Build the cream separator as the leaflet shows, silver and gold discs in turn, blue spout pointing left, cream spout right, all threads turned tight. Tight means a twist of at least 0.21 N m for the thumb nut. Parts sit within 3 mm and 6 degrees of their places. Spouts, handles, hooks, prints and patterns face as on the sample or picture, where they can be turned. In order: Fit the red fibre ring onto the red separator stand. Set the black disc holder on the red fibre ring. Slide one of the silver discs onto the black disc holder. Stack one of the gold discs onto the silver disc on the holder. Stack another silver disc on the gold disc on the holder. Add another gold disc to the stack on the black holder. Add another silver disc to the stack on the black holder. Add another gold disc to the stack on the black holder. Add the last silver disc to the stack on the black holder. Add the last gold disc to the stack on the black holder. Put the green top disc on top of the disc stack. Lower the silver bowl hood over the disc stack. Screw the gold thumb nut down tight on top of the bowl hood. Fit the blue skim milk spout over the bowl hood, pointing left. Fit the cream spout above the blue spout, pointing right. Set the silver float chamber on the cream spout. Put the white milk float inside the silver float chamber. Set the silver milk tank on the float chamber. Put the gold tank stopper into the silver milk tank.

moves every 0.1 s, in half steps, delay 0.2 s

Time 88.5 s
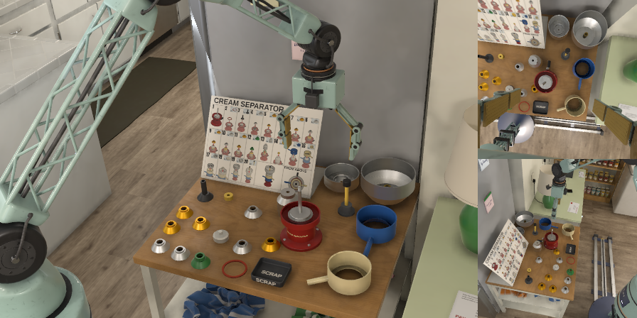C533 R541729609500600500590500457176e456582557

hold
B500498502
B500491507
B500481514
B501471521
B500462527
B499454533
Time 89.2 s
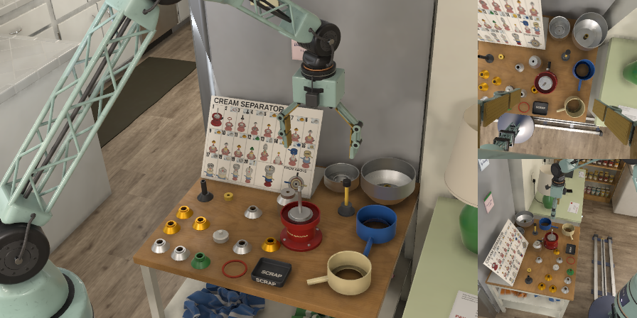C533 R542729611500600500591500459176e458582557

B498446539
B497440544
B494435547
B492432549
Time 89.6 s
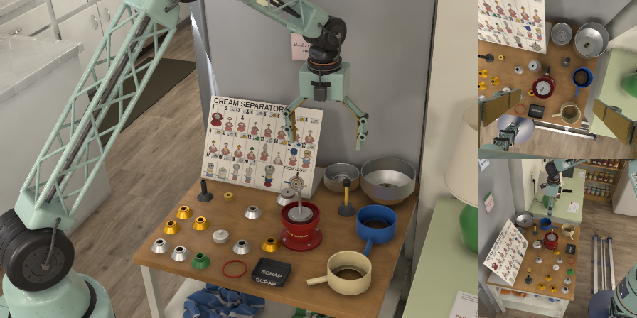C533 R547729619500600500594500467176e468582558

B489430551
B486431551
B484432550
B483435548
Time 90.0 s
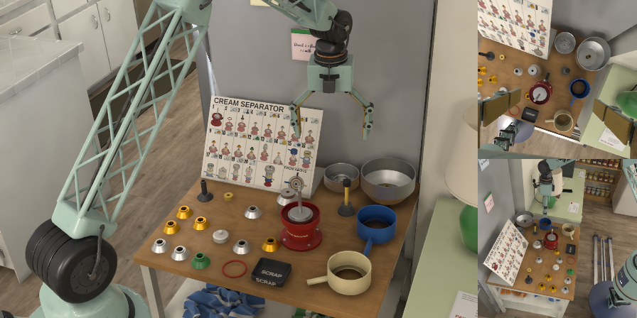C533 R552730630500600500598500480176e482582559

B482439546
B481445543
B481452538
B483460532
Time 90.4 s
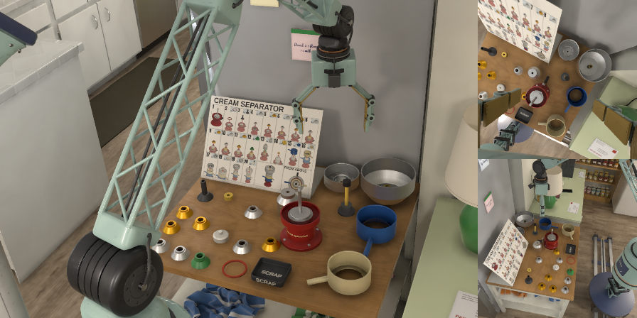C533 R555729637500600500600500494176e495582557

B486468526
B489477519
B493486512
B497494505
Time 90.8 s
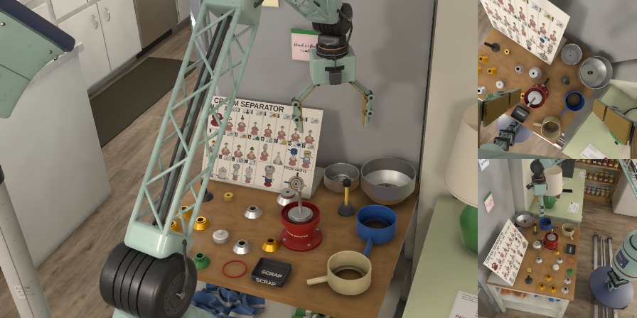C533 R554729641500600500600500504176e502582555

hold
hold
hold
hold
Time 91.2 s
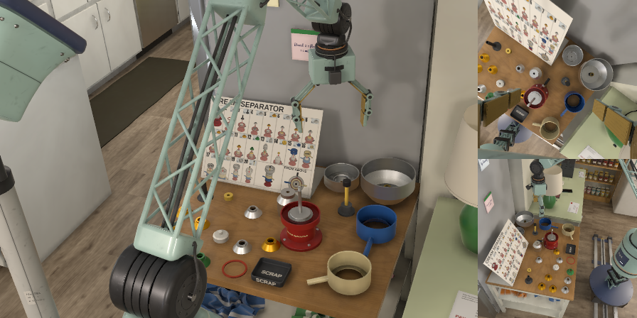C533 R554729641500600500600500506176e504582555

hold
R493502495500498500460
R482504487500496500460
R456510469500492500460
R431518451500486500460
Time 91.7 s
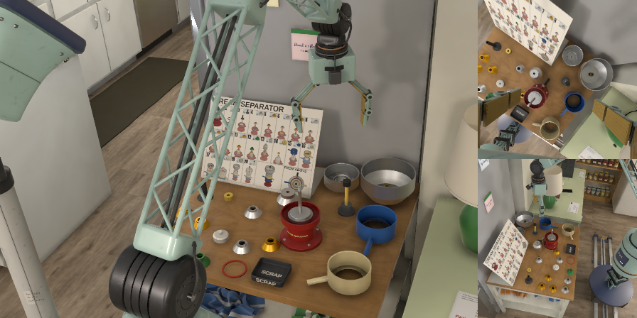C533 R554730641500600500600500506176e504582554

R409524436500482500460
R399528430500478500460
R396530424498478501465
R394532425496478502500
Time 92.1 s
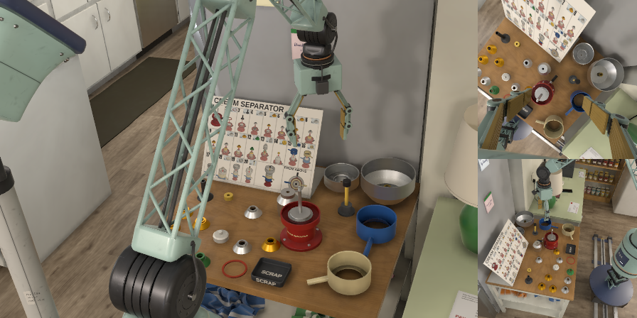C533 R538734630501600501599499517120e494573548

R394534425496478502500
R394538425497478504500
R396540424497478504500
R398544425497480504500
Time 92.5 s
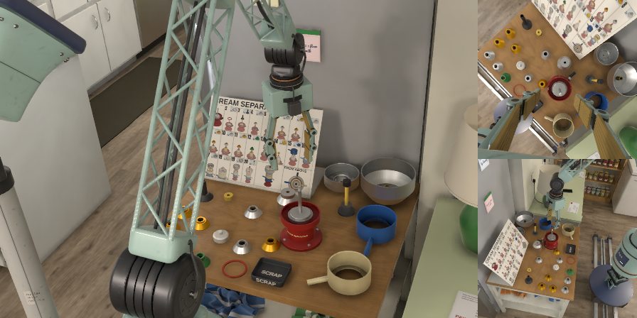C533 R519740617502600501595498531093e486568543

R398546428497480504500
R398550428496478505500
R401558430496478505500
R408566434497482504500
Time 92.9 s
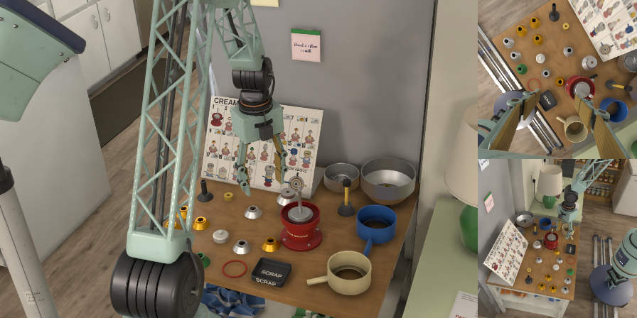C533 R498749602502600502590498544093e477564541

R425572445497486504500
R445572461497488504500
R471554479
R489530492
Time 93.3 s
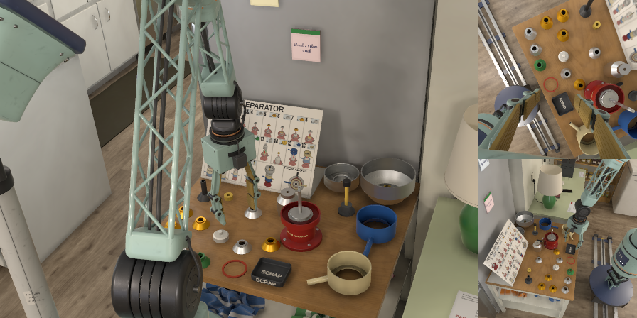C533 R480761588502600501583498556093e469567547

R499510498
hold
R500502500
hold
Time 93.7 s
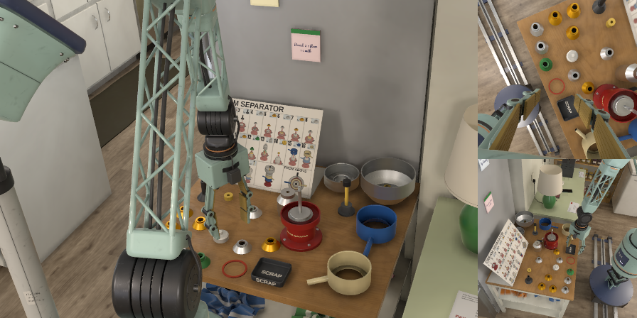C533 R476769586501600500581499559093e469571553

hold
hold
R500502500
R500514500e500514500
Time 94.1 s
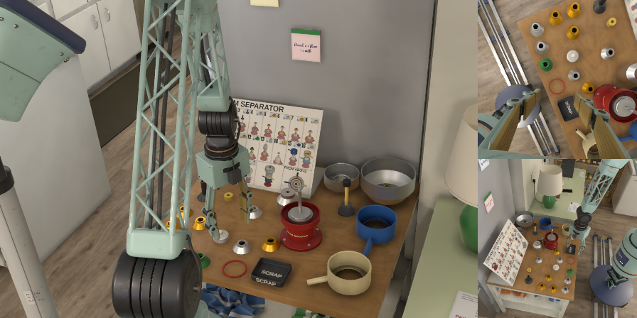C533 R476769586500600500581500558093e469571554

R500528500e499528498
R500542500e500542500
R500550500e501548506
R500552500e500550509
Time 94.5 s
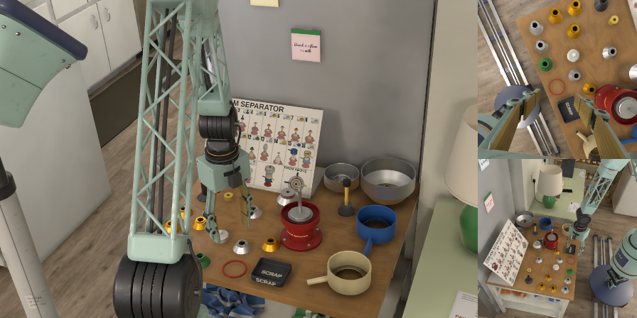C533 R476773586500600500581500558093e469574554

R500548500e500546504
R500544500e499544503
R500542500e499542498
R500544500e499544498
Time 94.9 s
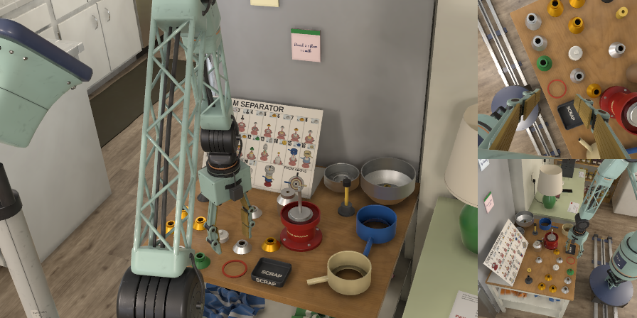C533 R476784586500600500581500558093e469584555

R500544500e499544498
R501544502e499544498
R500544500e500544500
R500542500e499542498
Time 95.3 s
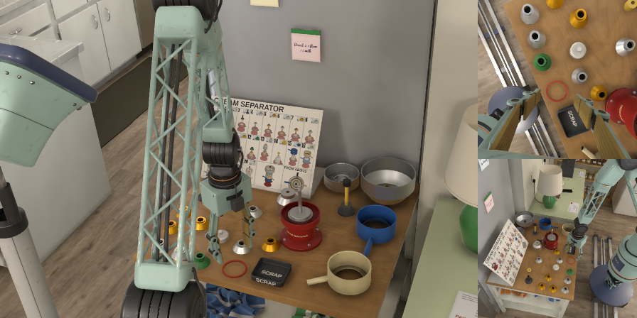C533 R476793586500600500581500558093e469593555

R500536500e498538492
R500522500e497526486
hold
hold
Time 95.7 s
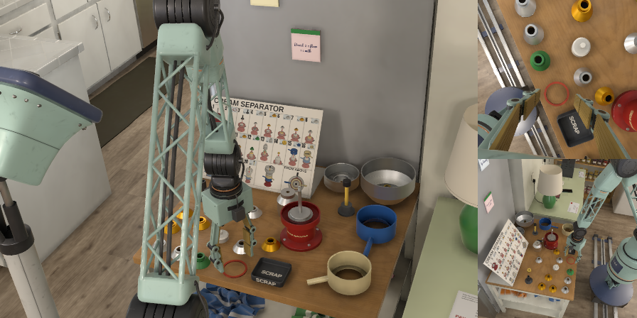C533 R476801586500600500581500558093e469602555

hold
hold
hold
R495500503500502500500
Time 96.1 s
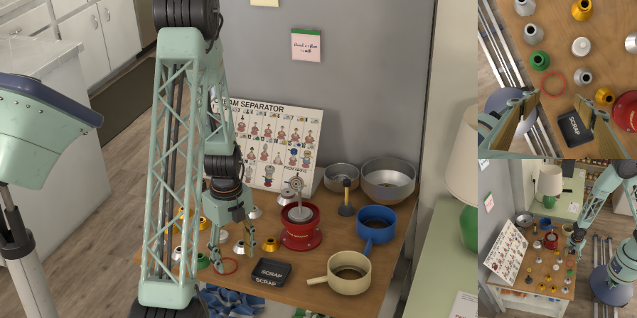C533 R476801586500600500581500558093e469603553

R489500506500506500500
R476500511500516500500
R469502514500524500500
R469502514500522500500
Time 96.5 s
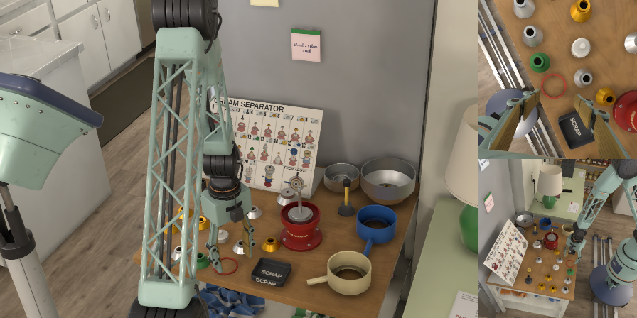C533 R474801587500600500583500556093e468603554

R479500511500514500500
R488498507501508502500
R495500503
hold
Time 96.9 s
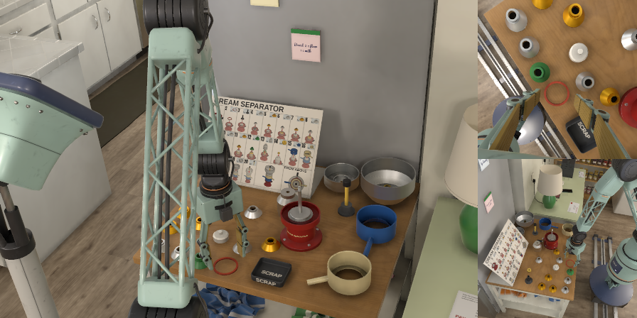C533 R469801589501600500590500544093e464604555

R500500500500500500500
hold
hold
hold
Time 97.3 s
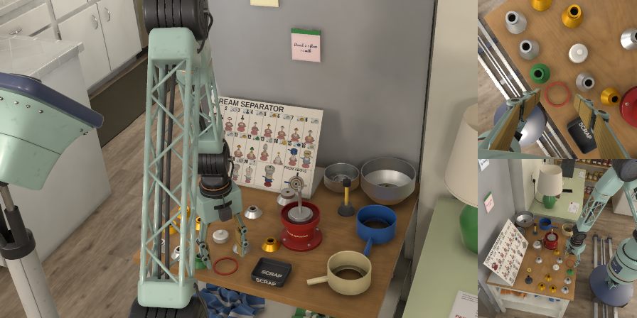C533 R469801589500600500590500543093e464604555

R500508500
R500518500
R500528500
R499530498
R500522500
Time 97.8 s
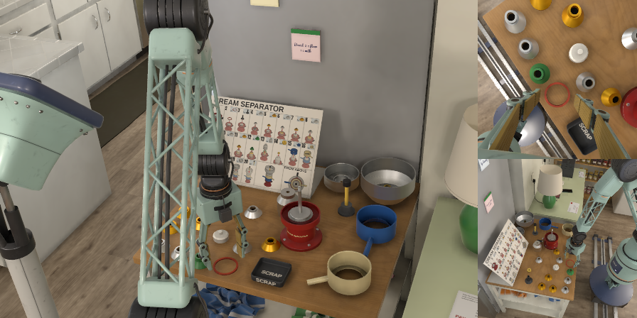C533 R469803589500600500590500543093e464605557

R500510500
hold
R500502500500500500478
hold
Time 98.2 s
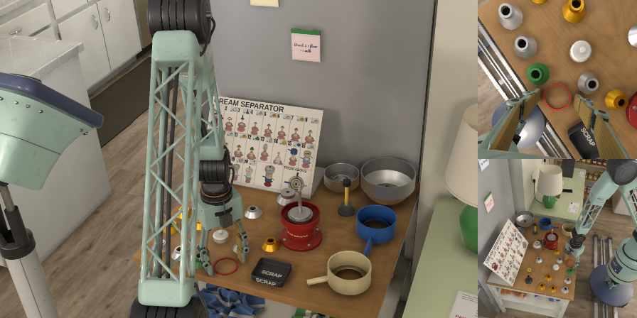C533 R468807589500600500590500543093e464608561

R500500500
hold
hold
hold
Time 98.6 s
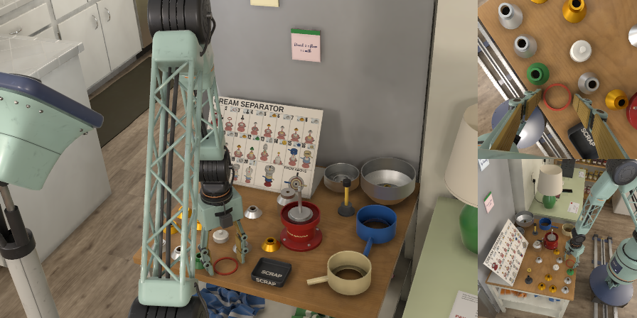C533 R468807589500600500590500543081e464608561

hold
R500500500500500500494
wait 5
R500494500
R502480499
R506452503
R515424508
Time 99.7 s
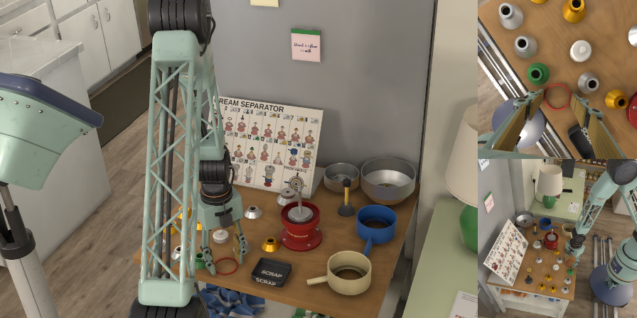C533 R468807589500600500590500543075e464608561

R531402515
R548394522
R564394529
R573400534
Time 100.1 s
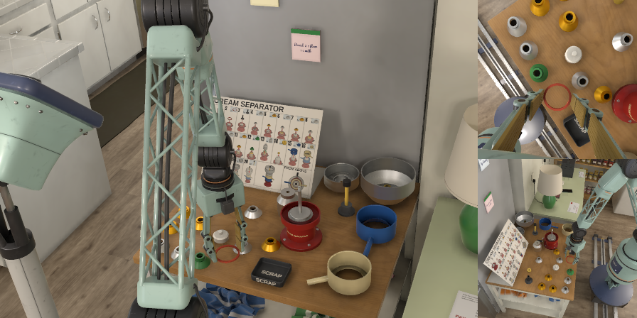C533 R472793591500600501590500543075e464599548

R580408539
R584414541
R589420543
R593422543
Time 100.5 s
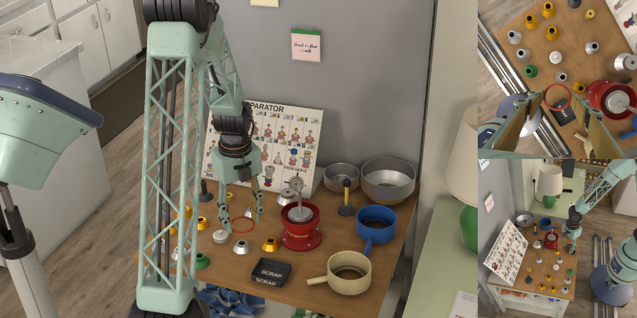C533 R485772597499600500590501543075e469590532

R600430546
R601438548
R604452551
R601468548
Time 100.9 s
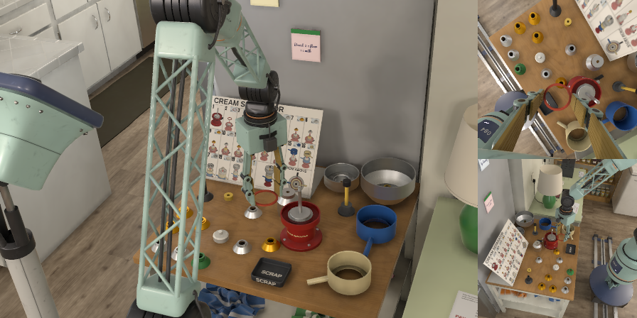C533 R504756606499600500590501543075e475589527

R583496540
R558520528
R531534515
R512530505
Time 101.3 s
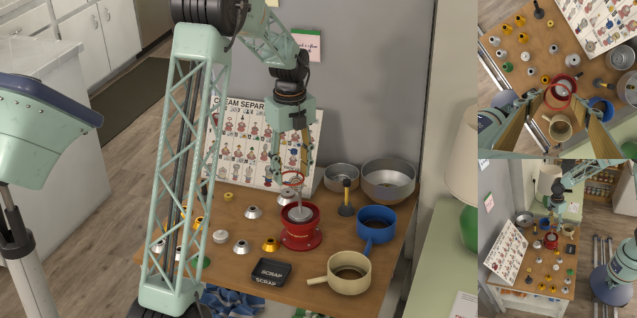C533 R523748615498600499590502543075e484593531

R503520501
R500510500
hold
hold
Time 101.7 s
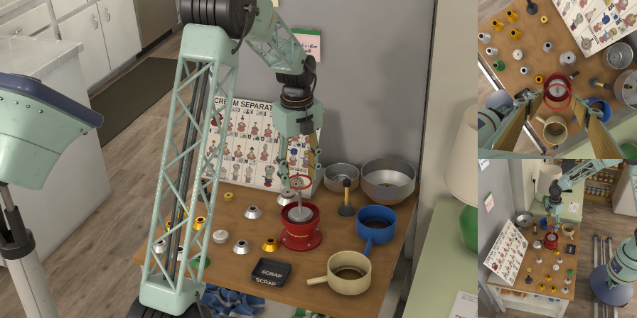C533 R527754617500600500590500543075e487595535

hold
R500504500
R500510500
R498524501
R498540501
